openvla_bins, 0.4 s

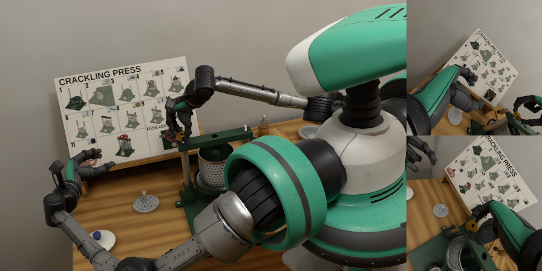R -62 -5 1293, 9 82 56, -68 -36 63, 25, tips 15 26 124, 24 65 125, 6 67 126, -10 43 56, -22 42 51. L -275 66 1245, 74 -30 60, 67 37 -64, 53, tips 14 -13 125, 23 -80 126, 6 -81 126, -10 -40 66, -21 -39 60. Base. Camera 977, -7 -83 -56

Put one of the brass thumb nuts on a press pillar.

128 131 130 128 127 128 27 128 128 128 128 128 128 128 128 128 128 128 128 128 128 128 128 128 128 128 128 128 141 128 128 128 128 128 128 128 128 128 128 128 128 128 128 128 128 128 128
